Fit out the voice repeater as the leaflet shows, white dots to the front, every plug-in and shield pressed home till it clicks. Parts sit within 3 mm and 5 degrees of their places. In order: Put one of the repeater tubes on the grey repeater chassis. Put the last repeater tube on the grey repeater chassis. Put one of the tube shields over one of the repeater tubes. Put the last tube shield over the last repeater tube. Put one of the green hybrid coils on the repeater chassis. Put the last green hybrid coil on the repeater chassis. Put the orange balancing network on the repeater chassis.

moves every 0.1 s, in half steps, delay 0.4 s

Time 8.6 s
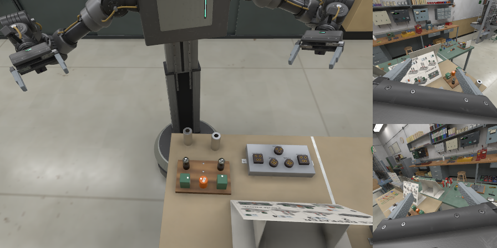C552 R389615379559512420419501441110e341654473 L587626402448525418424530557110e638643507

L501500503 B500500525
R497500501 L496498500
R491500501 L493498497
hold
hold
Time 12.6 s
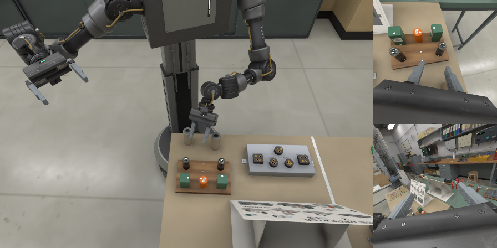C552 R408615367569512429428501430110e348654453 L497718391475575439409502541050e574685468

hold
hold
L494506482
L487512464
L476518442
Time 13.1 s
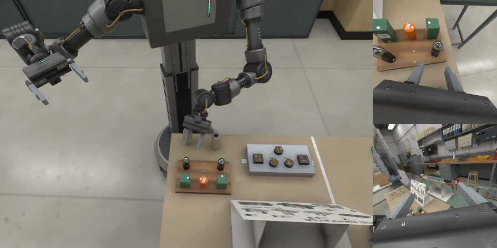C552 R408615367569512429428501430110e348654453 L492723389475577441408500539050e569685465

L473522435
L475524435
L480528450e459484474
L486526466
L491520481
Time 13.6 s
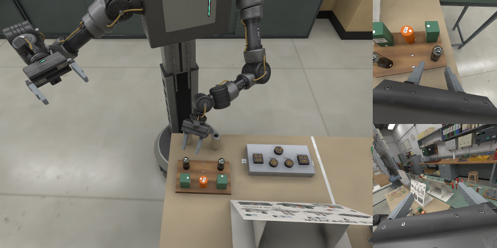C552 R408615367569512429428501430110e348654453 L490726383475577441408500539050e565683460

L498510490
hold
hold
L500500500500500500460
L500500500500500500460
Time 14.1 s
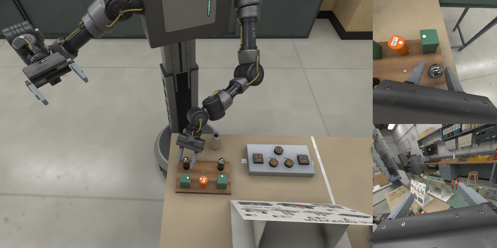C552 R408615367569512429428501430110e348654453 L485732371475577441408500539050e556679453

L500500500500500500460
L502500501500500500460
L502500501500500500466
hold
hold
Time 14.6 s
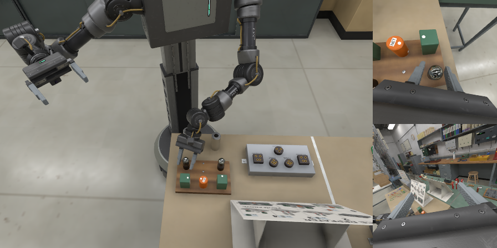C552 R408615367569512429428501430110e348654453 L484733370475577441408500539041e555678453

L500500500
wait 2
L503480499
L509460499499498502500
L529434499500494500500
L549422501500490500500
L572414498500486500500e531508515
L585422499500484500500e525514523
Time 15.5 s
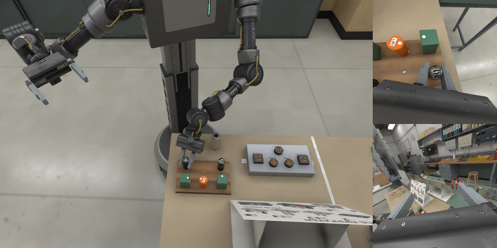C552 R408615367569512429428501430110e348654453 L485732370475577441408500539028e556678453

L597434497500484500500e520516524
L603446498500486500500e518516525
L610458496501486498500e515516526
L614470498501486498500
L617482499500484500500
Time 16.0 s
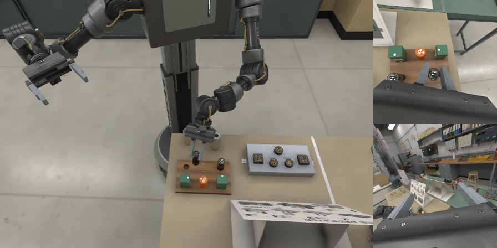C552 R408615367570512429429501430110e348654453 L498713370480576439405500531027e563680456

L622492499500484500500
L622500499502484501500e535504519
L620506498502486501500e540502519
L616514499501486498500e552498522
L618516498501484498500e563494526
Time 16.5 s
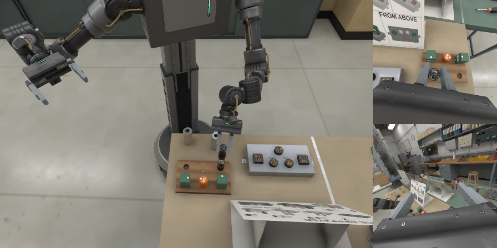C552 R408615367570512429429501430110e348654453 L525703369488576437402500519027e568683462

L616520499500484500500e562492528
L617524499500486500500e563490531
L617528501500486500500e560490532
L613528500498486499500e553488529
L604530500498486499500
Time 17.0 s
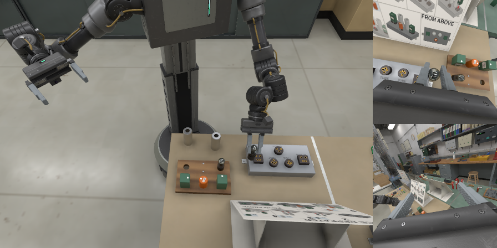C552 R408615367570512429429501430110e348654453 L556705369496577436400500506027e580683468

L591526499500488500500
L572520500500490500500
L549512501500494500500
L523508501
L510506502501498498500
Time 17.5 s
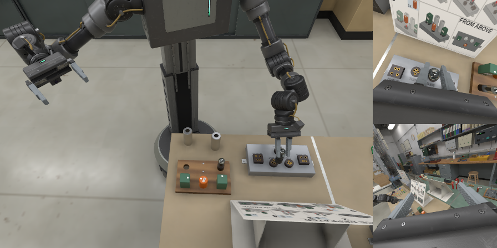C552 R409615367570512429429501430110e348654453 L584712369504577436400500493027e594680475

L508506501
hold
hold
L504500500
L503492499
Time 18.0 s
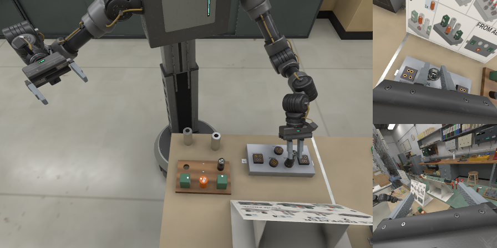C552 R408615367569512429428501430110e348654453 L595714368506576436401498489027e599678476

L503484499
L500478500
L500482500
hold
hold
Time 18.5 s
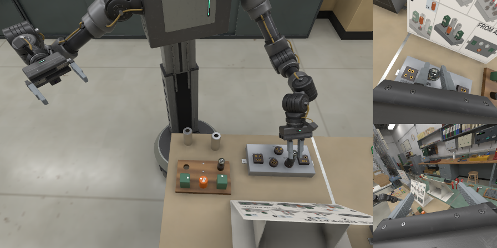C552 R408615367570512429428501430110e348654453 L595714368507577436401500488027e599678476

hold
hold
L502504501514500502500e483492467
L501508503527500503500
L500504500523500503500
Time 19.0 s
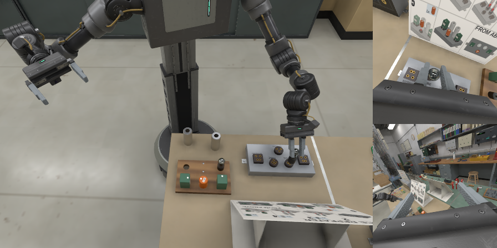C552 R408615367570512429429501430110e348654453 L595711368508577436401500488027e599677475

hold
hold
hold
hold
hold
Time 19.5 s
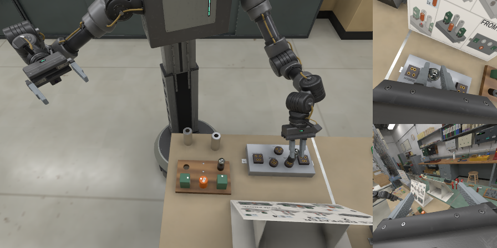C552 R408615367569512429428501430110e348654453 L596712368506584446401500488027e596675467

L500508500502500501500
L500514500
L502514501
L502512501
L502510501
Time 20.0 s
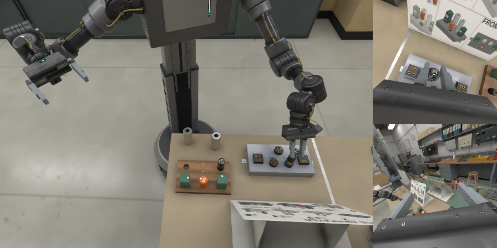C552 R409615367569512429428501430110e348654453 L596712369506584447401500488027e596674467

L500510500
L500510500
L497510501502500501500
L497512501
hold
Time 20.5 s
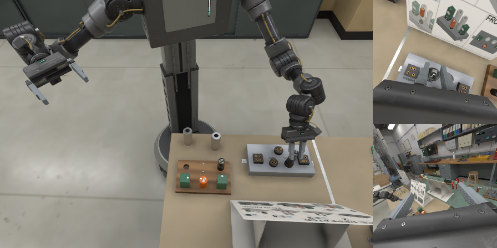C552 R408615367569512429428501430110e348654453 L596715368506585447401500488027e596675467

hold
L497504501
L499498502
L500496500502498501500
L502498501502494501500
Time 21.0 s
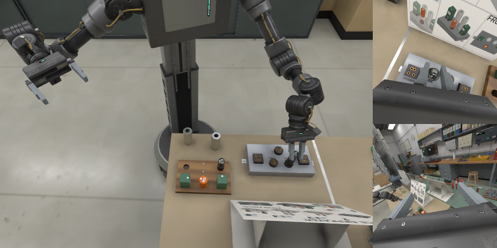C552 R408615367570512429428501430110e348654453 L596715368507585447401500487027e597675468

L502504501
L502510501500496500500
hold
L500504500
L500500500
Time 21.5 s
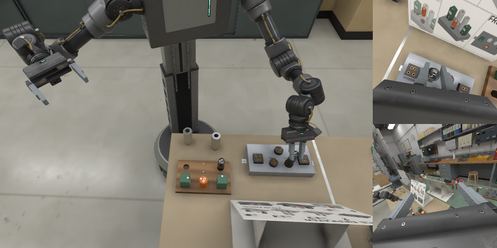C552 R408615367569512429428501430110e348654453 L596715368508585448401500485027e596675467

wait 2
L501510498
L499520497
L502524496
L502530496
hold
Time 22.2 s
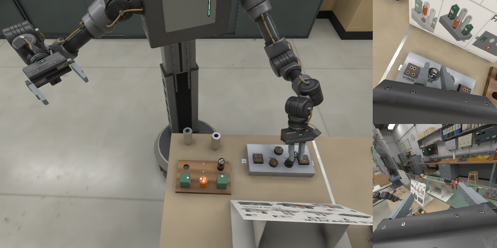C552 R408615367569512429428501430110e348654453 L596717368508585448401500484027e596675468

hold
hold
L501516498
L500504500502500501500
L499498502
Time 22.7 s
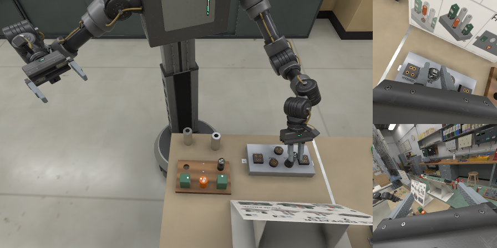C552 R407615368570511429429501430110e348654453 L596717368509585447401501484027e597675468

L499494502
hold
hold
hold
hold
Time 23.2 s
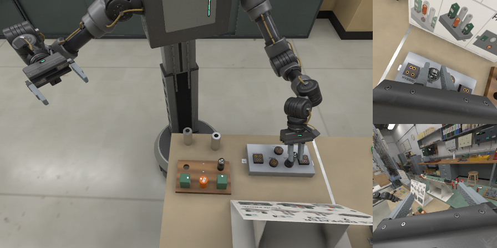C552 R409615367569512429428501430110e348654453 L596718368509585448401501484027e596675468

hold
L499494502499500502510
hold
hold
hold
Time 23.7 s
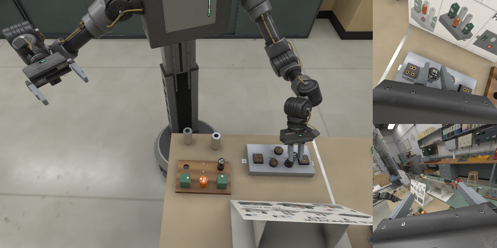C552 R409615367569512429428501430110e348654453 L596718368509585448401501484027e596675468

L499502502500500500500
hold
L500502500
hold
hold
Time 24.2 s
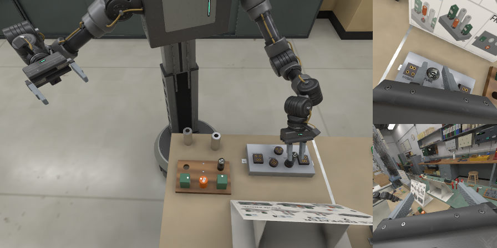C552 R408615367569512429428501430110e348654453 L596716369509585448401500484037e596675468

L497480512e491506501
L490462524e482512501
L465456531498492499500
L438464535498482499500
L412478528496476498500
L397492522496474498500e410544508
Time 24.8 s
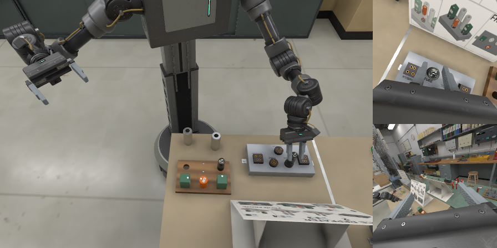C552 R408615367569512429428501430110e348654453 L596715369509585448401500484037e596675468

L391504517496474498500e430536512
L392510515496474498513
L397512513494474498500
L398516511496474498500
L396518511496474498500
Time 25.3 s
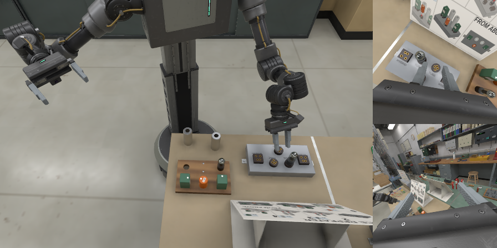C552 R408615367569512429428501430110e348654453 L580708376517583447405501470037e581683469

L394520510496474498500
L390522508494474498500
L393524507496474498500
L395526508496476498500
L397528507497476497500
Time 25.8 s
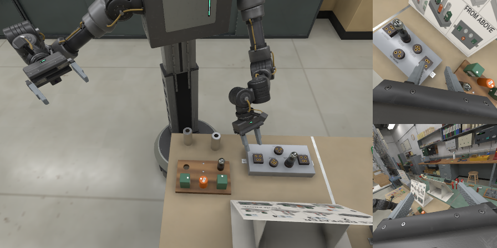C552 R409615367569512429428501430110e348654453 L553711380530581450414500449050e574684466

L406530506497476497500
L414528503496478498500
L436526502498484499500
L454520500498488499500
L478512500
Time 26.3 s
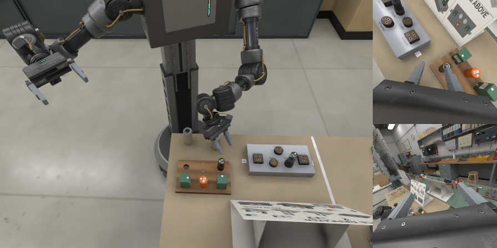C552 R408615367569512429428501430110e348654453 L526718382543578455428500431050e559679454

L491504501
hold
hold
hold
L514506488
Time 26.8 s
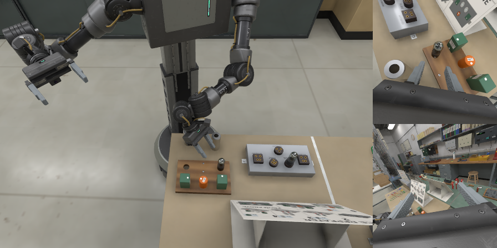C552 R408615367569512429428501430110e348654453 L511723382551576460438500421050e544674448

L532512476
L550518463
L560522456
L555526458
L544528467
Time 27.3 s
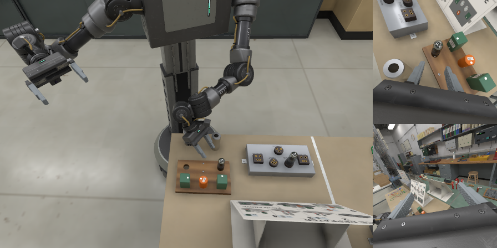C552 R408615367569512429428501430110e348654453 L511724381550577460438500422050e544674448

L529526477
L519518486
L507512494
L503504497
hold
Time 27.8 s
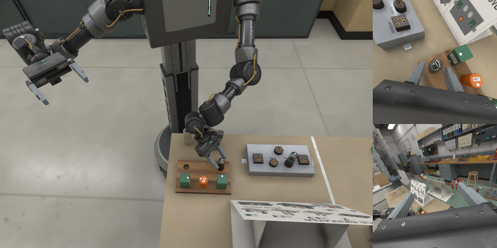C552 R409615367569512429428501430110e348654453 L524730372550577460438500422050e550669443

L500498500500500500460
L500500500502500501460
L500500500500500500460
L502500501500500500460
hold
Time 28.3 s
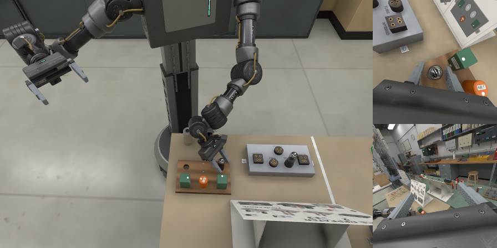C552 R408615367569512429428501430110e348654453 L526733370550577460438500422050e550668442

hold
L499500502
hold
hold
hold
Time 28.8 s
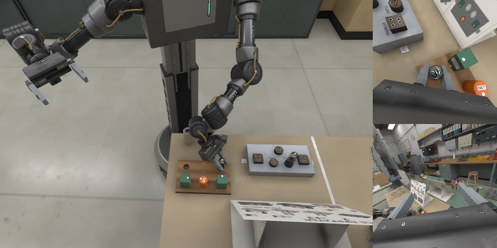C552 R408615367569512429428501430110e348654453 L527733370550577460438500422028e550668442

L503484499500502500500
L507466499500504500500
L524452499500516500500
L544448499500528500500
L562450498500536500500
L568456498500536500500
L570464499500538500500
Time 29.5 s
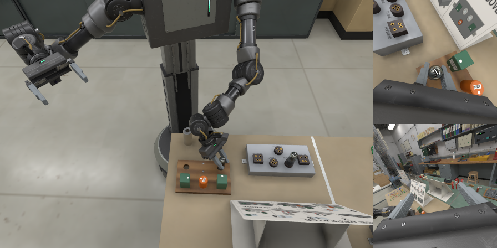C552 R408615367570512429429501430110e348654453 L527729369549577459436500423028e552668443

L570468499500538500500
L572474498501536498500
L574478499501536498500
L575484501500538500500e604462531
L575488501501538503500
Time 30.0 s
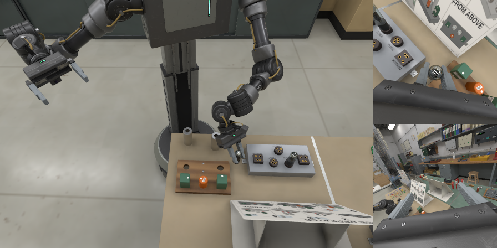C552 R409615367570512429429501430110e348654453 L543717369534577446415500447028e574671449

L577494502501536503500
L576496499500536500500
L571504502500536500500
L566510502499534502500
L553512503499526502500
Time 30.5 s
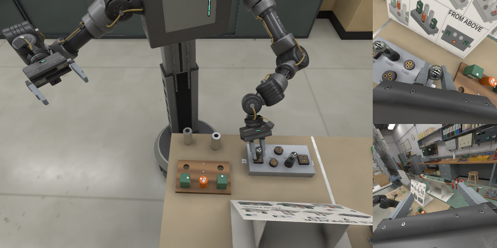C552 R408615367570512429429501430110e348654453 L561713369515577438403500476028e599663456

L539512501500518500500
L519508501500510500500
hold
hold
hold
